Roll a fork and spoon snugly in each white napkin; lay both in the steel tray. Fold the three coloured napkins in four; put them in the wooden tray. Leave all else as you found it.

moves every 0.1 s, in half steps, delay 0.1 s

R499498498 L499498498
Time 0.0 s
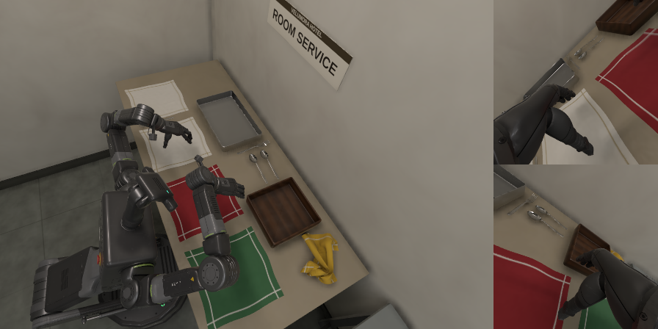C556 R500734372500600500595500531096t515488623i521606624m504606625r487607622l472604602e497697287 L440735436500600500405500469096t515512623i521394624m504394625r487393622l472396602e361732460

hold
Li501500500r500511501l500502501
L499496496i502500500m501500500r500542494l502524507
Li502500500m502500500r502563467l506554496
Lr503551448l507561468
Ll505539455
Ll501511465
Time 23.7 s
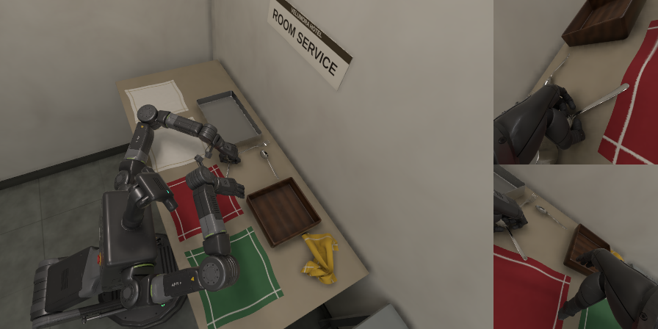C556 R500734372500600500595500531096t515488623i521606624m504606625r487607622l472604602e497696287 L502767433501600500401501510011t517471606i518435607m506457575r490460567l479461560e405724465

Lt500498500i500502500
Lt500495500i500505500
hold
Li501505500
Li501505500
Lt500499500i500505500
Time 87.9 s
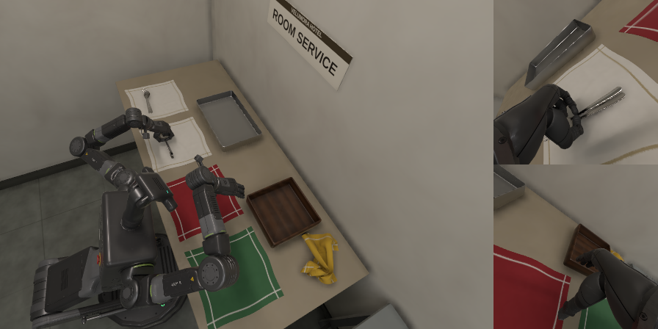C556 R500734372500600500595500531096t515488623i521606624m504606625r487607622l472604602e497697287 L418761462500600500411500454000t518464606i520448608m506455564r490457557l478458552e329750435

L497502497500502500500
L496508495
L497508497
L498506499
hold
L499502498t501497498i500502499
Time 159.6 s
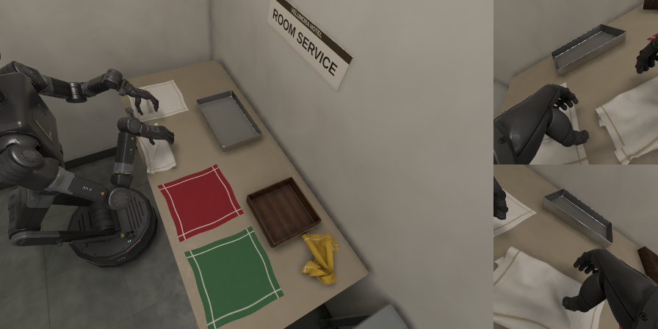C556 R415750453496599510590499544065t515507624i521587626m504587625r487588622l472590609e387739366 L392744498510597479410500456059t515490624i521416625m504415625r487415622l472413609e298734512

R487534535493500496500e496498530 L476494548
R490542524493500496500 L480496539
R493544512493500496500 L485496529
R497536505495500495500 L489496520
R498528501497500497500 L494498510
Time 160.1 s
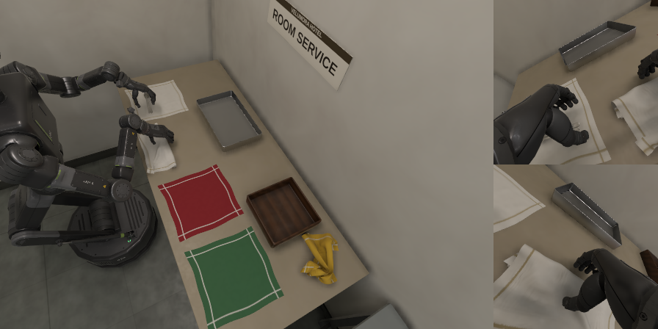C556 R413760461500600502590499544065t515507624i521587626m504587625r487588622l472590609e387738373 L386743509510597479410499456059t515490624i521416625m504415625r487415622l472413609e289730517

R500520500498500499500
R499510498
hold
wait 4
R501498498
L501496496
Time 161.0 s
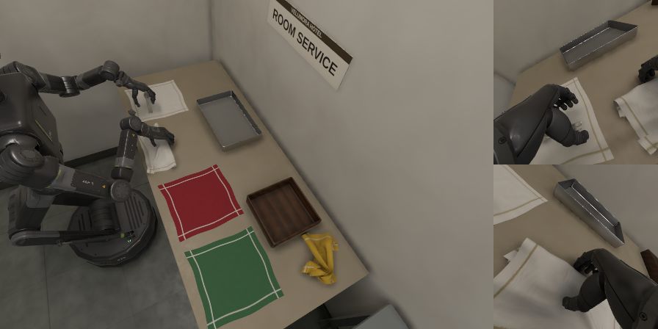C556 R413764461501600501590499544065t515507624i521587626m504587625r487588622l472590609e385739373 L386743510510597479410499456059t515490624i521416625m504415625r487415622l472413609e288729518

R501498498
hold
hold
R499500498499498498500t500503500i500498500m500497500r500497500l500497500
Rt501504500i500499500m500499500r500494500l500494500
R502500499t501511500i500495500m500497500
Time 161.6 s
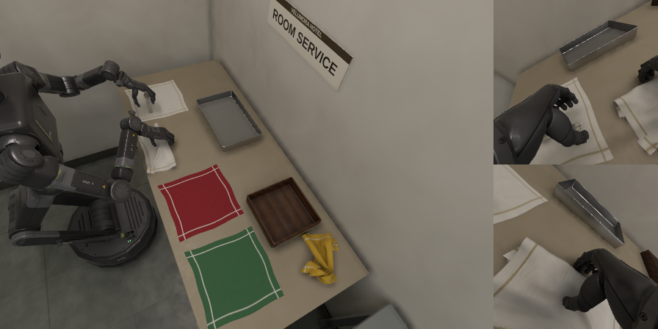C556 R413764461502600500590498544063t515508624i521586626m504586625r487586622l472587609e386738373 L386743510510597479410499456059t515490624i521416625m504415625r487415622l472413609e288729518

Rt500504500m500496500
Rt500502500i500499500m500499500r500497500l500498500
Rt500509499i500495500m500496500r500495500l500496500
Rt500501500i500496500m500496500r500497500l500498500
Rt500504500m500497500r500497500l500497500
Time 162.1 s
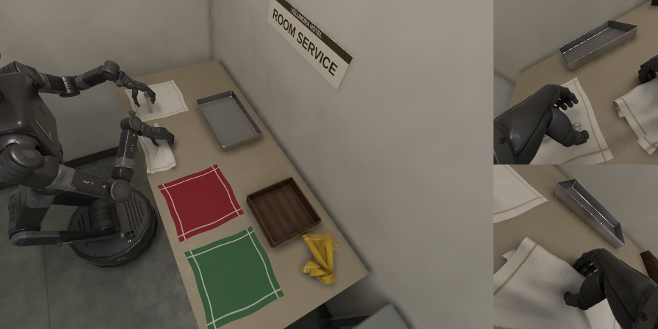C556 R413764461502600500590498544049t515518624i521581626m504582625r488579622l472581609e386738373 L386743510510597479410499456059t515490624i521416625m504415625r487415622l472413609e288729518

Rt500497500m500498500r500501500l501500500
Rt500498500r500501500l500501500
Rt500499500r500497500l500497500
R501498498t500506500i500497500m500499500r500495500l500495500
Rt500502500i500498500m500498500r500498500l500498500
Rt500504500i500497500r500496500l500497500
Rt501510498i500494499m500495499r500496500l500496500
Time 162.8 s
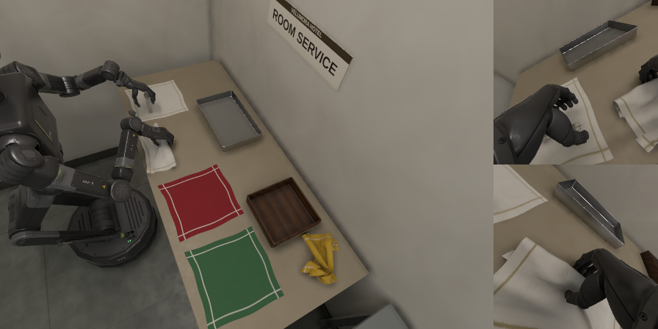C556 R414764461502600500590498544043t515520624i521577626m504578625r488575622l473577609e386738373 L386743510510597479410499456059t515490624i521416625m504415625r487415622l472413609e288729518

Rt501513498i500492499m500495499
Rt501517496i500490498m500494499r500497500l500497500
Rt500510498m500495499r500497500l500497500
R502498499t500509498i500494499m500495499r500496500l500496500
Rt500503500m500496500r500495500l500495500
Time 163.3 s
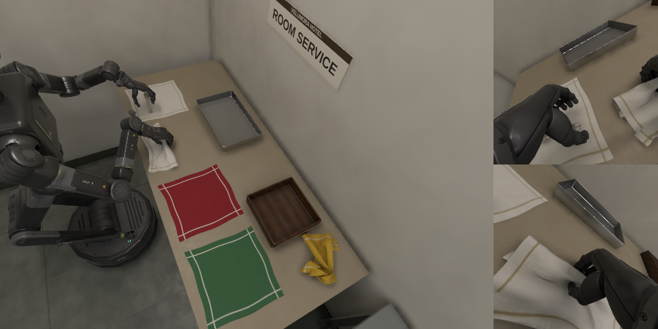C556 R414764461502600500590498544018t516536621i521566624m504571624r488570622l472572609e386738373 L386743510510597479410499456059t515490624i521416625m504415625r487415622l472413609e288729518

Rt500506499i500495500m500496500l500496500
Rm500496500r500496500l500496500
Rt501508498i500494499m500495500r500496500l500497500
R502498499m500496500r500496500l500496500
Rt501508497i500494498m500496499r500496500
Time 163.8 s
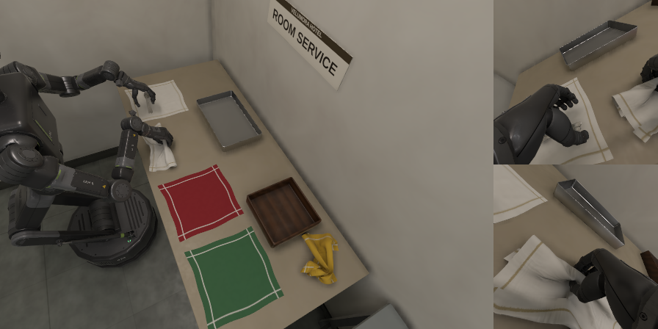C556 R414764461502600500590498544006t516541621i521561624m504564624r488564622l472566609e386738373 L386743510510597479410499456059t515490624i521416625m504415625r487415622l472413609e288729518

Rt500507498i500494499m500496500r500496500l500496500
Rm500497500
Rt500507498i499493499
Rt501508497i499492498m500497499r500497500l500497500
Rt501509496i499491497m500496499
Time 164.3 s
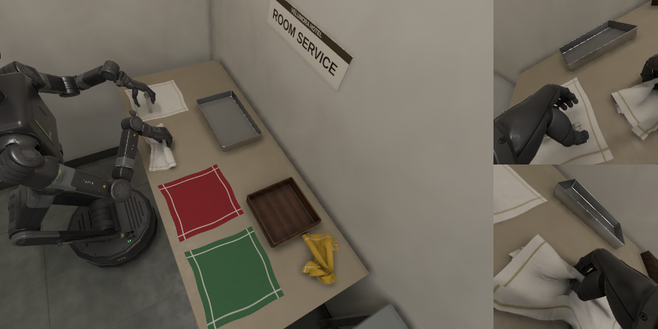C556 R414764461502600500590498544000t516544621i521559624m504560624r488559622l472561609e386738373 L386743510510597479410499456059t515490624i521416625m504415625r487415622l472413609e288729518

Rt501510496
Rr500498499l501498500
Ri500491497m500497499
hold
Rt501511496i500490497r500499500l500499500
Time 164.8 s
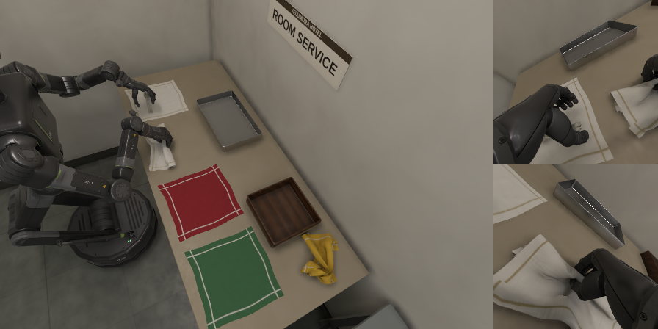C556 R414764461502600500590498544000t516544621i520559625m504558624r487556622l473558609e386738373 L386743510510597479410499456059t515490624i521416625m504415625r487415622l472413609e288729518

Rm500497499
Rm500496499r500498500
Rt501512495l500499500
Ri499489496
Rl500499500
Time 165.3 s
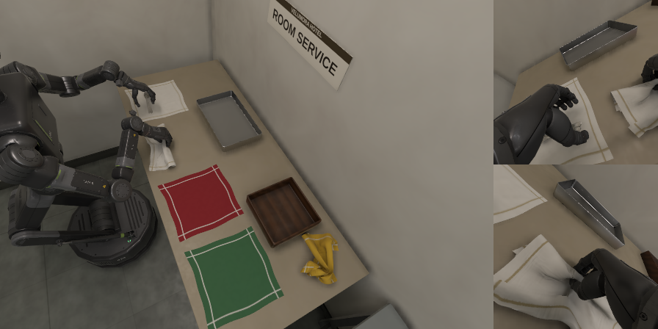C556 R414764461502600500590498544000t516544621i521558625m504558624r487555622l472557609e386738373 L386743510510597479410499456059t515490624i521416625m504415625r487415622l472413609e288729518

Rr500499500
hold
R499494498m500496498
R499490498502502499500
R502482499
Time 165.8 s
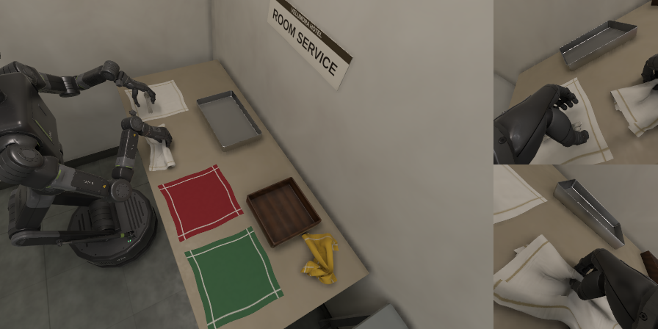C556 R414764461502600500590498544000t516544621i520558625m504557624r487554622l472556609e386738373 L386743510510597479410499456059t515490624i521416625m504415625r487415622l472413609e288729518

R502474499501500502500 L499498498
R505466503498500507500
R509464502495500512500
R511464503493500512500
R509468504494500510500
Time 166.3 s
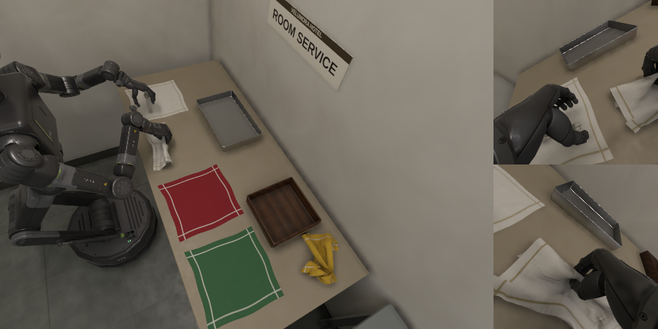C556 R415757462497600499590503544000t516544621i520558625m504557624r487554622l472556609e388736377 L386743510510597479410499456059t515490624i521416625m504415625r487415622l472413609e288729518

R507476502
R502488499499500502500
hold
hold
hold
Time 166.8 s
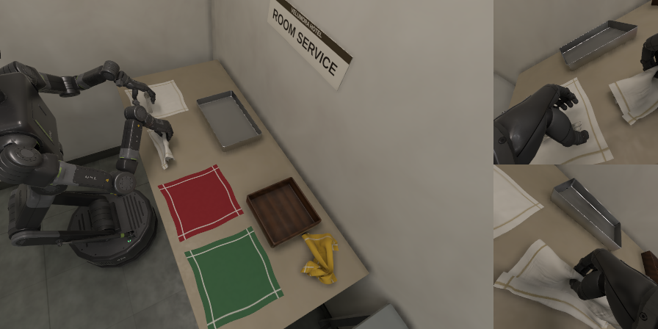C556 R416753462492600496590508544000t516544621i520558625m504557624r487554622l472556609e390733380 L386743510510597479410499456059t515490624i521416625m504415625r487415622l472413609e288729518

R506488498506500507500e518488491
R513480501512502515500e531478485
R521470502514504521500e536470488
R526464505513504525500e536466496
R532460510510504528500e540458503
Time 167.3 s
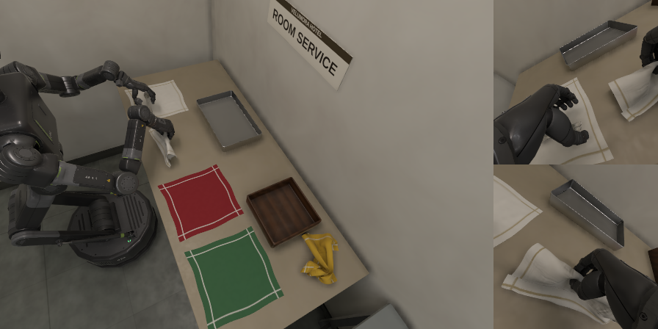C556 R418750463483599503589514543000t516544622i520558625m504557624r487554622l472556609e395729378 L386743510510597479410499456059t515490624i521416625m504415625r487415622l472413609e288729518

R532460512508504529500e540454510
R532460510505502526500e536450511
R527466507502502522500e530454510
R516480504e519472507
R504492501501502504500
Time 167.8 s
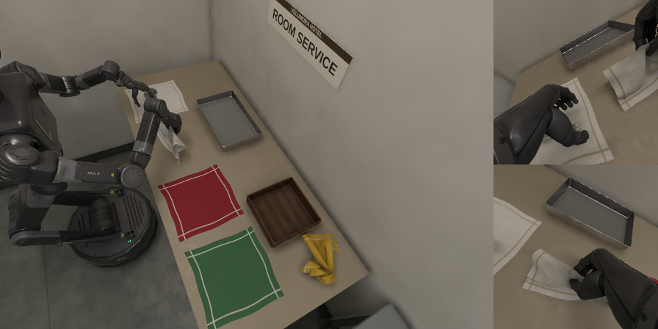C556 R426740466461592509585532542000t516544622i520558625m504556624r487554622l472556609e405718380 L386743510510597479410499456059t515490624i521416625m504415625r487415622l472413609e288729518

hold
hold
hold
L499498498
hold
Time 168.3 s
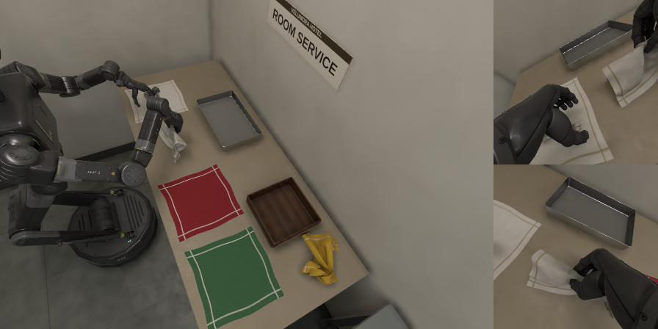C556 R426739467459591510585534541000t516544622i520558625m504556624r487554622l472556609e405716381 L386743510510597479410499456059t515490624i521416625m504415625r487415622l472413609e288729518

hold
R504482499501500502500e513480501
R509468502499500504500e523462500
R515456502500502506500e528452503
R515454502502502506500e526454503
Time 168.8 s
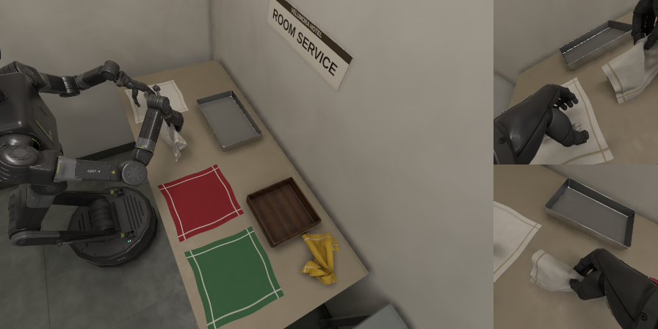C556 R427736467458590509584535541000t516544622i520558625m504556624r487554622l472556609e408713381 L386743510510597479410499456059t515490624i521416625m504415625r487415622l472413609e288729518

R511464503502500506500e516466506
R509476502499500504500
R504488501
hold
hold
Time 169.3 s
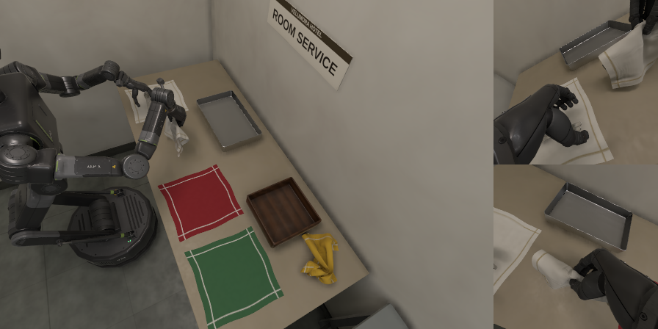C556 R430729468454588509583539540000t516544622i520558625m504556624r487554622l472556609e411705382 L386743510510597479410499456059t515490624i521416625m504415625r487415622l472413609e288729518

hold
hold
hold
hold
hold
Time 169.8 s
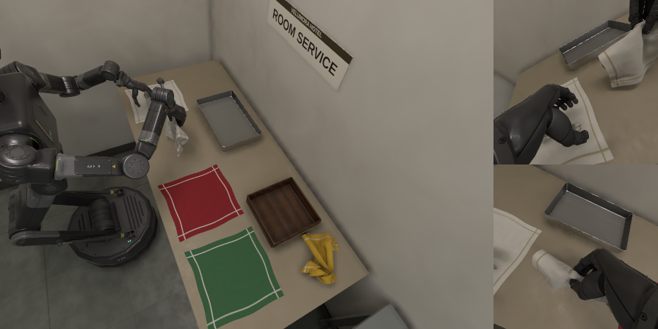C556 R430729469454588509583539540000t516544622i520558625m504556624r487554622l472556609e411705382 L386743510510597479410499456059t515490624i521416625m504415625r487415622l472413609e288729518

hold
hold
hold
hold
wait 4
R497504497501500504500
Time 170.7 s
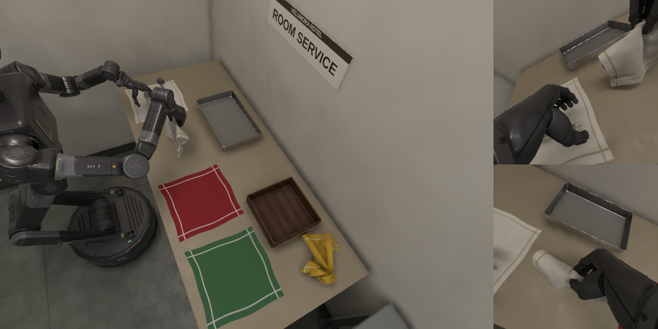C556 R430729468454588509583539540000t516544622i520558625m504556624r487554622l472556609e411705382 L386743510510597479410499456059t515490624i521416625m504415625r487415622l472413609e288729518

R495514495
R490524492497500505500
R485528490493498506500
R476532488492498508500
R469536486491498511500e498508492
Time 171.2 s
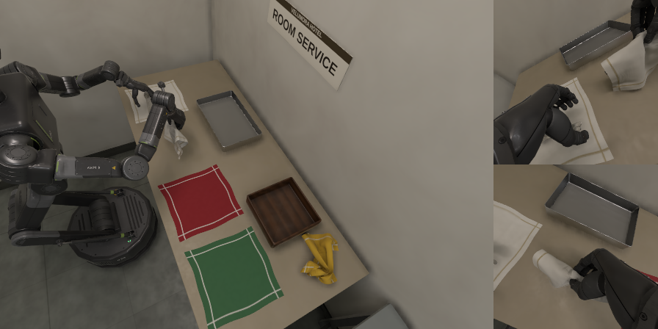C556 R427735467450586506581544540000t516544622i520558625m504556624r487554622l472556609e410707382 L386743510510597479410499456059t515490624i521416625m504415625r487415622l472413609e288729518

R462540481487496512500e504500491
R461540480485496512500e500502494
R457540479483494515500e499500498
R455542479484494517500e500500500
R457540479482494517500
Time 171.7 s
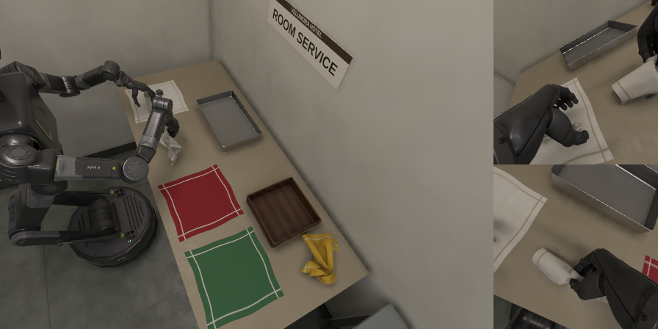C556 R417746462440580493573558536000t516544622i520558625m504556624r487554622l472556609e410709381 L386743510510597479410499456059t515490624i521416625m504415625r487415622l472413609e288729518

R459540478480492518500e494504510
R459534480482490517500e499494513
R462530481481490515500e496496516
R464528483481490515500e495496520
R467524486483488513500e496492522
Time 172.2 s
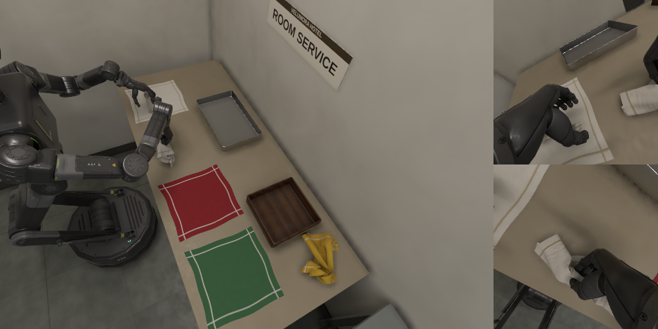C556 R406755457430567476560574529000t516544622i520558625m504556624r487554622l472556609e409709383 L386743510510597479410499456059t515490624i521416625m504415625r487415622l472413609e288729518

R476516490486490510500e497492519
R483508492491492507500e496496516
R492504494495496504500
hold
hold
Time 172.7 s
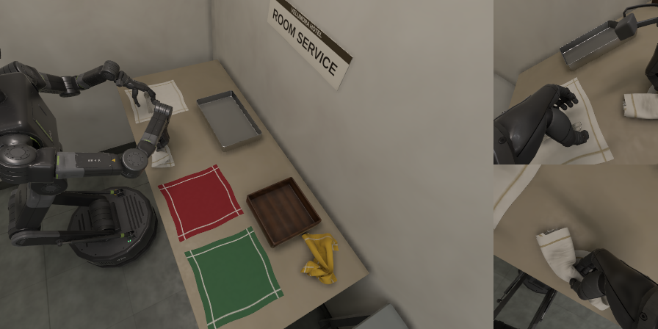C556 R401759455427559465553581526000t516544622i520558625m504556624r487554622l472556609e408708387 L386743510510597479410499456059t515490624i521416625m504415625r487415622l472413609e288729518

hold
hold
hold
R499500496
R499504496t500506498i500493498m500499500r500502500l500502500
R499502496t500494501i501501500m500505501r500507500l500507500
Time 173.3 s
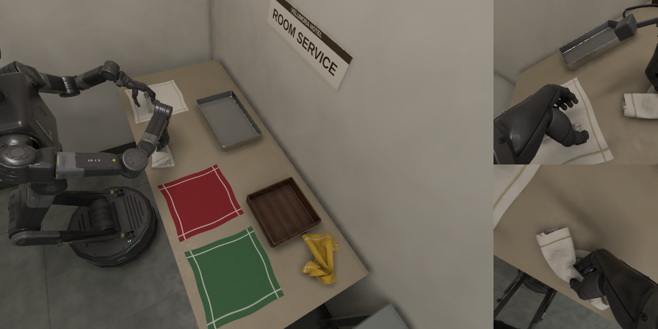C556 R401759455427559465553581526000t516544622i520558625m504556624r487554622l472556609e408708387 L386743510510597479410499456059t515490624i521416625m504415625r487415622l472413609e288729518

Rt499489503i501503501m500505502r500507500l500506500
R497494497501500498500t499482502i501510500m500510501r500508499l500510500
R497492497501500496500t499491502i500505501m500503501r500503500l500504500
R498490499502500493500t500492501i500509500m500506500r500507500l500507500
R502488499504500493500t500498500i500502500m500502500r500504500l500503500
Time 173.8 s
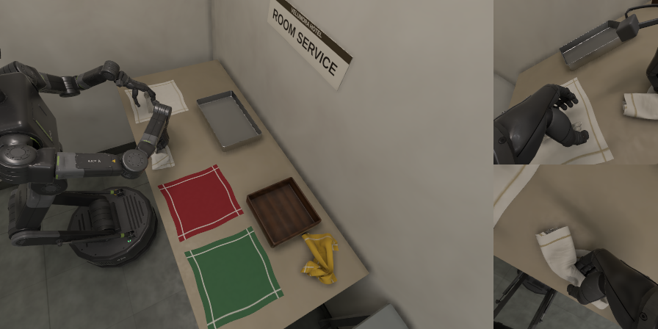C556 R401759454428560465554580526021t515529624i521565625m504565625r487563621l472566609e408708386 L386743510510597479410499456059t515490624i521416625m504415625r487415622l472413609e288729518

R509486502507500488500t500493500i500506500m500507500r500508500l500508500
R516482506508500485500t500499500i500499500m500501500r500501500l500501500
R522480511509500481500t500494500i500505500m500506500r500506500l500506500
R528476511511500478500t500498500i500501500m500501500r500501500l500501500
R534470509512500476500t500493500i500508499m500507500r500507500l500507500
